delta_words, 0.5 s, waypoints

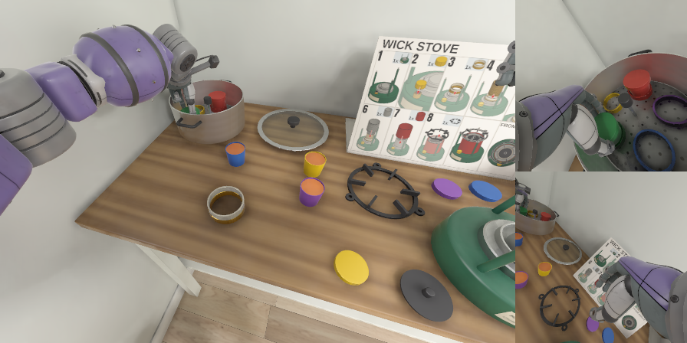R 355 115 259, 0 100 0, -5 0 100, 40, tips 15 19 125, 24 74 125, 7 74 125, -10 40 66. L -211 331 564, 0 100 0, 50 0 -86, 53, tips 15 -11 124, 24 -78 125, 6 -79 125, -10 -43 55. Base. Head 3 47. Camera 1268, 0 73 68, 100 0 0

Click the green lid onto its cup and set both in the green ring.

R right 0 close 1t500500500r500500500 L down 1 tipaway 0 open 12t497508499i500494500m500495500r500500500
